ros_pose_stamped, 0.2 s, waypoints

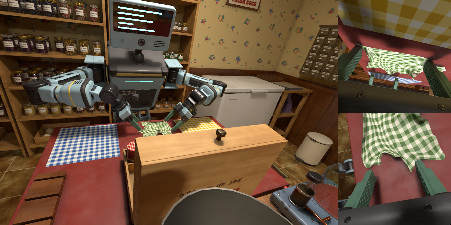R 451 -52 32, 1 60 -80, 100 -3 -1, 65. L 451 124 16, 1 -69 -73, 100 1 0, 100. Base. Camera 1152 -178 468, -83 34 -45, 33 94 11
right_pose: {position: {x: 0.4513, y: -0.0519, z: 0.0319}, orientation: {x: -0.680, y: -0.660, z: -0.224, w: 0.226}}
right_gripper: {position: 0.0649}
left_pose: {position: {x: 0.4508, y: 0.1236, z: 0.0163}, orientation: {x: 0.654, y: 0.660, z: -0.260, w: 0.262}}
left_gripper: {position: 0.0998}
base: {forward: 0.0000, left: 0.0000, turn_left: 0.000}

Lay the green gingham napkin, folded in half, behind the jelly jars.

right_pose: {position: {x: 0.4490, y: -0.0361, z: 0.0357}, orientation: {x: -0.714, y: -0.651, z: -0.185, w: 0.179}}
left_pose: {position: {x: 0.4549, y: 0.1264, z: 0.0065}, orientation: {x: 0.653, y: 0.666, z: -0.256, w: 0.253}}
left_gripper: {position: 0.1015}
